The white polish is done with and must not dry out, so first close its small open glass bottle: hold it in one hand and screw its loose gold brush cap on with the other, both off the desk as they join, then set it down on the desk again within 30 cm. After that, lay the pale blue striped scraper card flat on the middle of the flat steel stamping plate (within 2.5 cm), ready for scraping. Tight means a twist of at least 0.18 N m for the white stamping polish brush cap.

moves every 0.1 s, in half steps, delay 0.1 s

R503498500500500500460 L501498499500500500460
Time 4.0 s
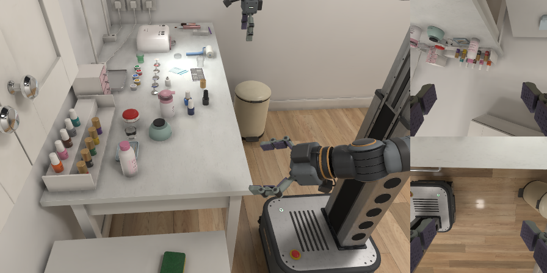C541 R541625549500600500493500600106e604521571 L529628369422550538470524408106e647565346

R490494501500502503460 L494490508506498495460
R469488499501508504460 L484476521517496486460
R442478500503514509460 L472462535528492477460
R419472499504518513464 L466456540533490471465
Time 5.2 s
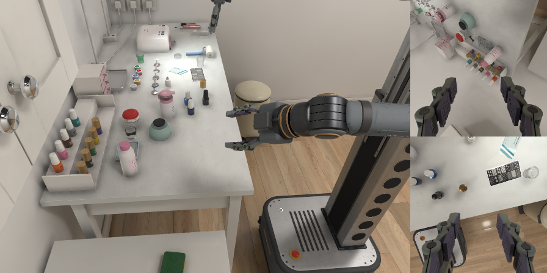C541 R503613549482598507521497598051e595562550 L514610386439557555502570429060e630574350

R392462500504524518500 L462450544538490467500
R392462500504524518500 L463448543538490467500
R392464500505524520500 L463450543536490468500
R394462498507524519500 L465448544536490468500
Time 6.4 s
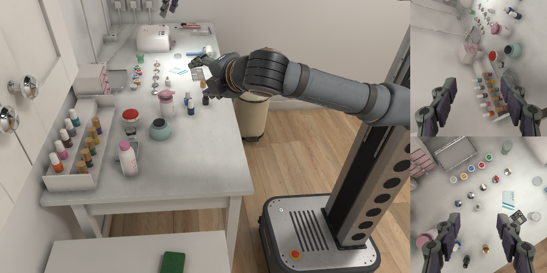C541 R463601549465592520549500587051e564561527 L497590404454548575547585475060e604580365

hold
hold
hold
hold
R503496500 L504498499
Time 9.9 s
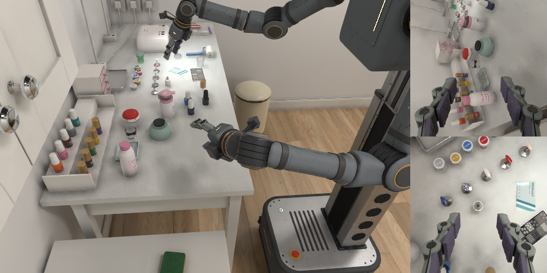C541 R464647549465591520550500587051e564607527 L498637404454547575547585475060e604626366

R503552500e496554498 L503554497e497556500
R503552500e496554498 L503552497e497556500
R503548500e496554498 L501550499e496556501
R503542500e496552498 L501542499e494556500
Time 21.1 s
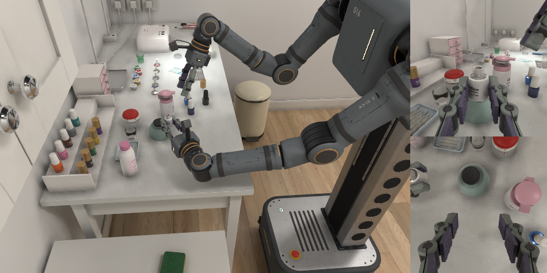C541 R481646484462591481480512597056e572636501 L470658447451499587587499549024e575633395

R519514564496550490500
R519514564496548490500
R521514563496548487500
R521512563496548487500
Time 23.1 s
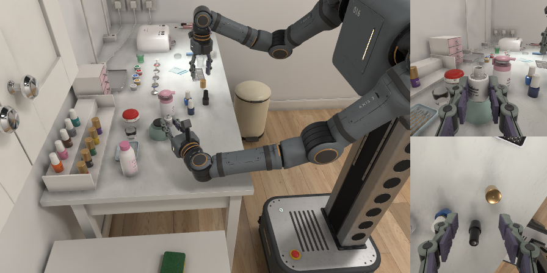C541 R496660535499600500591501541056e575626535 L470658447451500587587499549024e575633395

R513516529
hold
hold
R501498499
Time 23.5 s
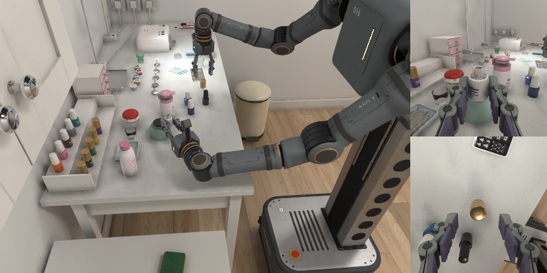C541 R498663540500600500592500539056e577626538 L470658447451500587587499549024e575633395

hold
R501500499500500500488
R500514497
R499530496
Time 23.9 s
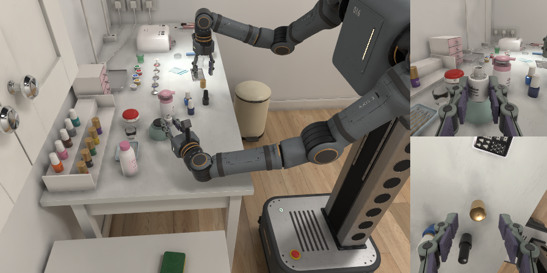C541 R497663540500600500592500539055e577626537 L470658447451500587587499549024e575633395

R500542494
R502544496
R503540497
R504534499
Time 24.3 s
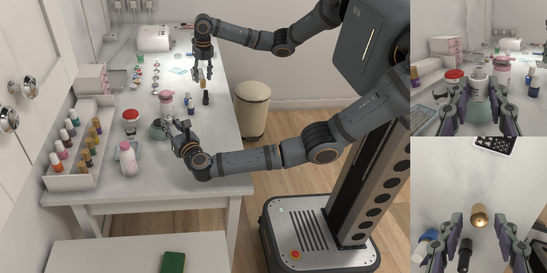C541 R497670540500600500592500539044e577627535 L470658447451500587587499549024e575633395

R503524497
hold
hold
hold
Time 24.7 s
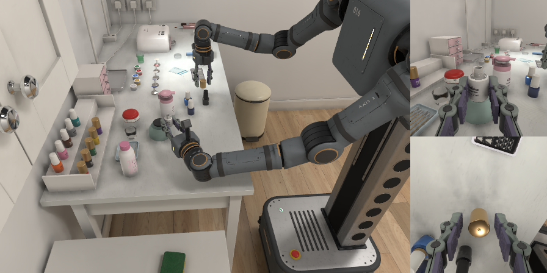C541 R497674540500600500592500539044e578628534 L470658447451500587587499549024e575633395

R503498500500500500460
R503498500500500500460
R501498499500500500460
R501498499500500500462
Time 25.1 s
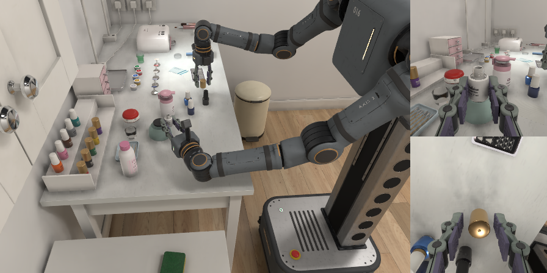C541 R497674540500600500592500539033e578628535 L470658447451500587587499549024e575633395

hold
hold
hold
hold
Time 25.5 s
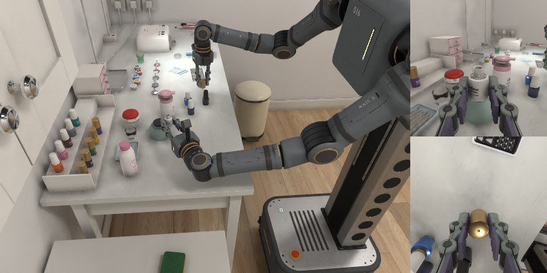C541 R497674540500600500592500539025e578628534 L470658447451500587587499549024e575633395

hold
hold
R499480496498484507500
R497462491494470514500
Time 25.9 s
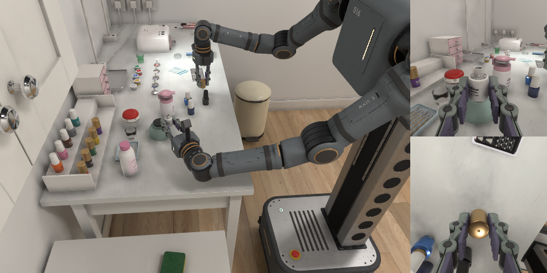C541 R497674540500600500592500539025e578628535 L470658447451500587587499549024e575633395

R493438487491458520500
R492424483491456522500
R489416474492454521500
R485416464495454521500
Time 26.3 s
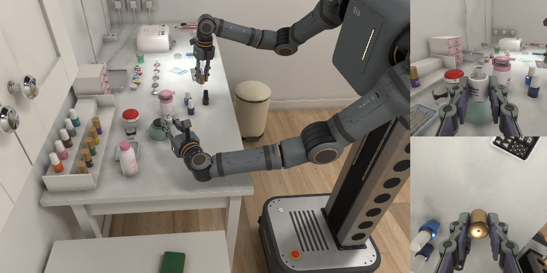C541 R496665538490599495581511558025e581626541 L470658447451499587587499549024e575633395

R483424450497452523500
R479434437498452521500
R477446423501452521500
R476456413502452520500
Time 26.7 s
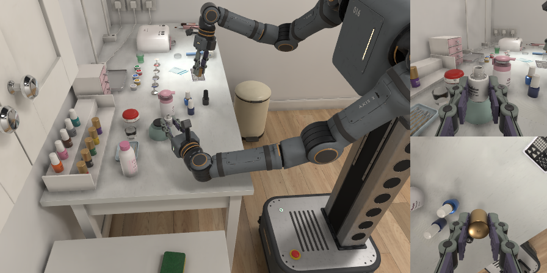C541 R492653530480597489561521576025e580625541 L470658447451500587587499549024e575633395

R476464407504452518500
R476468407504452518500
R476470405507452519500
R476472405509452516500
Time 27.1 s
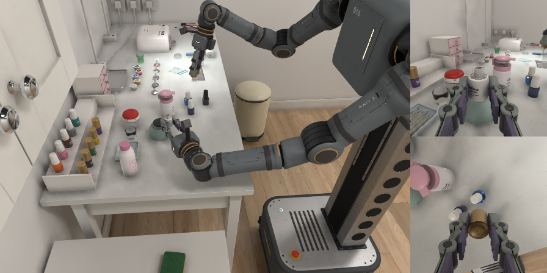C541 R488648516474595485536524590025e576629531 L470658447451500587587499549024e575633395

R476472405511452514500
R476472405512452513500
R477472406515452510500
R477472406515452508500
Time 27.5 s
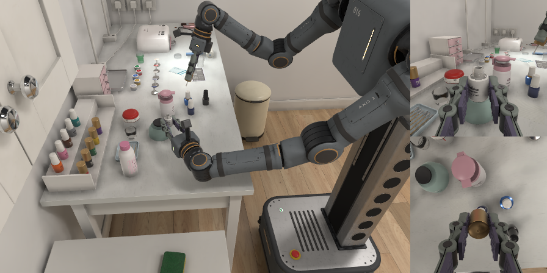C541 R484644501470594483509520598025e570632515 L470658447451500587587499549024e575633395

R477472406517452506500
R477470406517450503500
R477472406518450502500
R477472406518450499500
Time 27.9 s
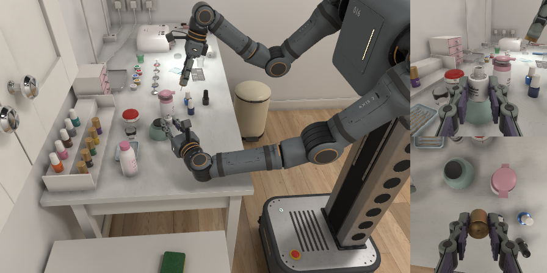C541 R480640486472595484482511598025e563630498 L470658447451500587587499549024e576633395

R477472406518452499500
R477472406518452496500
R479472407519452493500
R478472410519452491500
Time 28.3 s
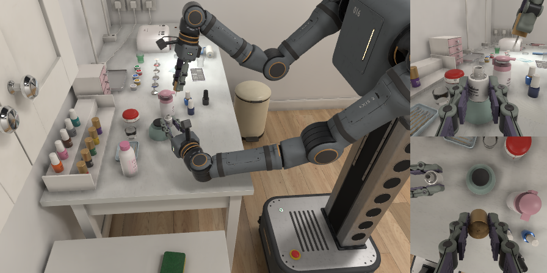C541 R476636471478597487456502590025e557622483 L470658447451499587587499549024e576633395

R478476413517454489500
R480482417517454489500
R482492426516454488500
R485500434515454486500
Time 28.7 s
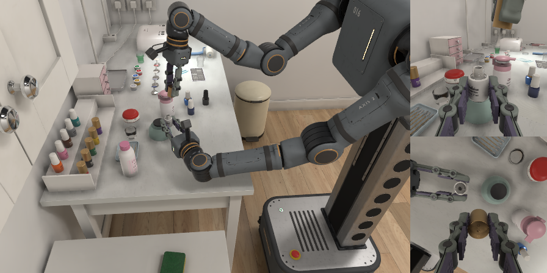C541 R472633457487599493434497575025e551610474 L470658446451499587587499549024e576633395

R489504447513454482500
R493506460512450483500
R496504476509430489500
R500502489506408495500
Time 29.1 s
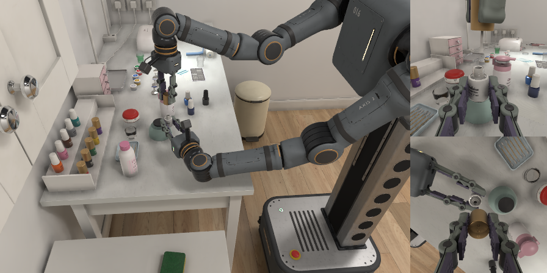C541 R469634448498600499416499554025e546598471 L470658446451499587587499549024e576633395

R503498497501390499500
R504498502500382500500
R504498502500378500500
R504498502500378500500
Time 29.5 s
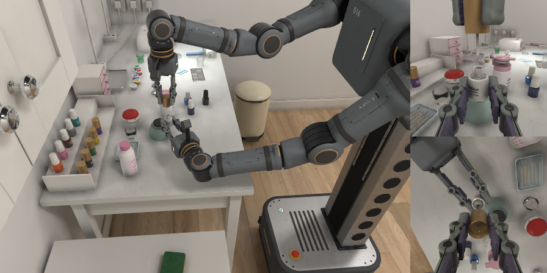C541 R469634447500600500400500498025e545596471 L470658446451499587587499549024e576633395

R503498500500376500500
R504498502500376500500
R504498502500376500500
R504498502500378500500
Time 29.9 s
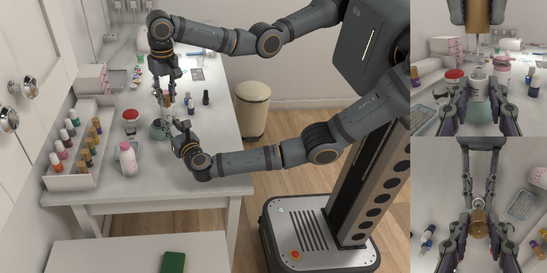C541 R469634447500600500424500435025e545596471 L470658446451499587587499549024e576633395

R504498502500378500500
R503498500500384500500
R503498500500414500500
hold
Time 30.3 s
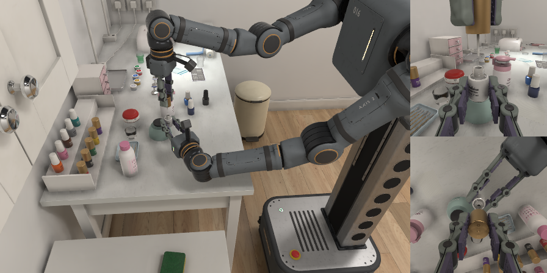C541 R469634447500600500480500402025e545596471 L470658446451499587587499549024e576633395

hold
hold
hold
hold
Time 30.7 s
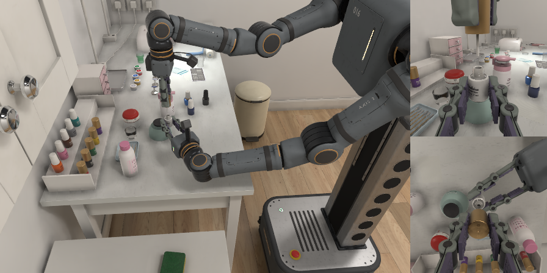C541 R469634447500600500494500400025e545596471 L470658446451499587587499549024e576633395

hold
R504498502
R506498503
hold
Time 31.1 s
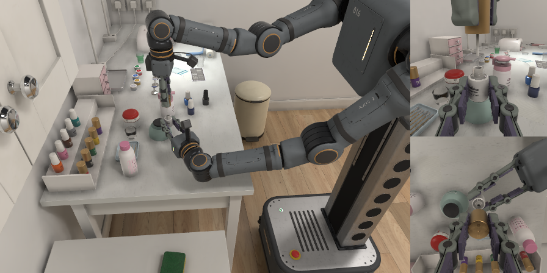C541 R469634447500600500493500400025e545596471 L470658446451499587587499549024e576633395

hold
R504498502500498500500
hold
hold
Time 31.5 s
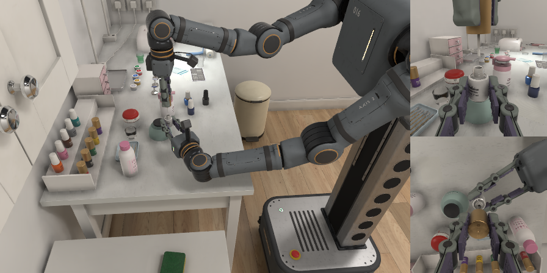C541 R469634447501600500494500400025e545596471 L470658446451499587587499549024e576633395

R504496502
R506502500
R504510499
R504524499501500501500
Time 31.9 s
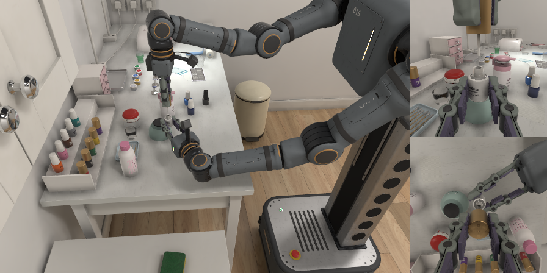C541 R469634448501600500494500400025e545596471 L470658446451499587587499549024e576633395

R503534500
R503540500
R503540500
R504538502
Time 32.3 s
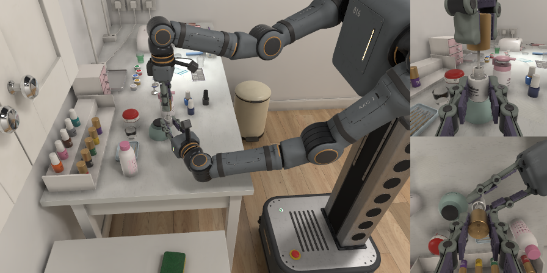C541 R469640447500600501494501400025e546599471 L470658446451499587587499549024e576633395

R504532502
R504524502
hold
hold
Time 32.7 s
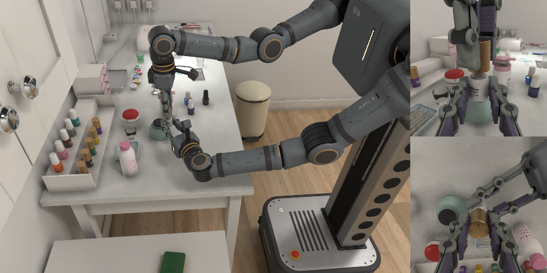C541 R469645447500600501494501400025e547600471 L470658446451499587587499549024e576633395

hold
hold
R504498502500506500500
R504500502500542500500
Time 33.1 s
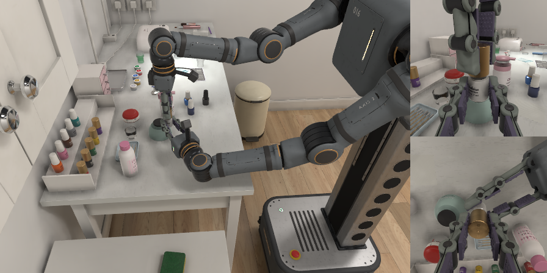C541 R469646447500600501494501400025e547600471 L470658446451500587587499549024e576633395

R504500502500584500500
R504502502499622501500
R504502502499638501500
R504500502501644501500
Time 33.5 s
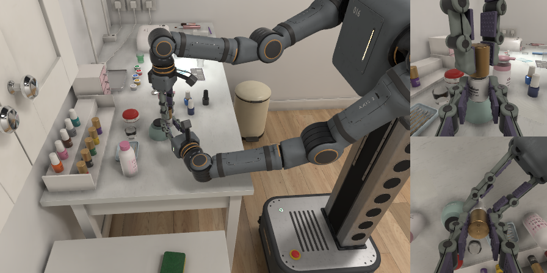C541 R469646447500600501451500413025e547601472 L470658446451500587587499549024e576633395

R504500502501646501500
R504500502501646501500
R504500502501646501500
R504500502500646500500
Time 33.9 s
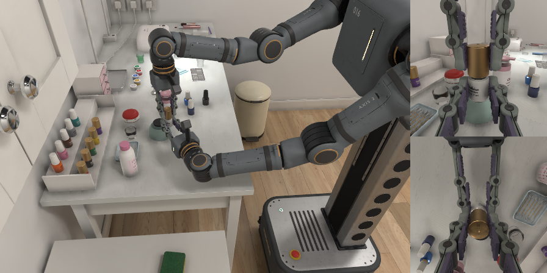C541 R469646447500600501403500475025e547601471 L470658446451499587587499549024e575633395

R504500502500648500500
R504500502500648500500
R504500502501648501500
R504502502501646501500
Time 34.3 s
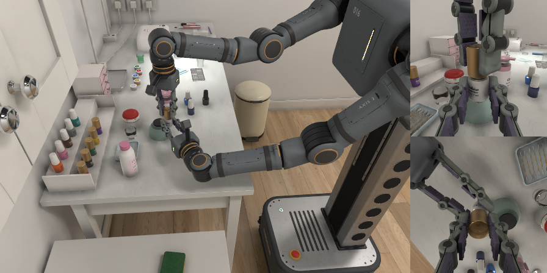C541 R469646447500600501415500553025e547600471 L470658446451500587587499549024e576633395

R504500502500646500500
R504500502500646500500
R504500502500646500500
R504500502500646500500
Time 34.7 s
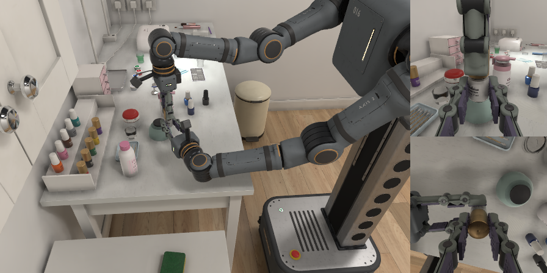C541 R469646447500600501480499598025e547600471 L470658446451500587587499549024e576633395

R506500500500646500500
R506502500500648500500
R506502500500648500500
R504502502500648500500
